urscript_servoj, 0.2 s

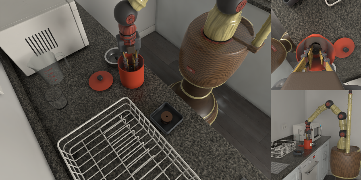R joints 14 9 30 94 0 47 -76, 558 -127 1018, 0 0 -100, 89 -46 0, 24. Torso joints 250. Base. Camera 888 324 1666, -33 -43 -84, -75 66 -4
servoj([0.2380, 0.1513, 0.5294, 1.6390, -0.0002, 0.8208, -1.3291])
rq_move(209)
set_torso([0.250])
set_base([0.000, 0.000, 0.0000])

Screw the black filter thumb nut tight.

servoj([0.2382, 0.1520, 0.5286, 1.6381, 0.0004, 0.8269, -0.8544])
rq_move(227)
set_base([0.000, 0.000, 0.0002])
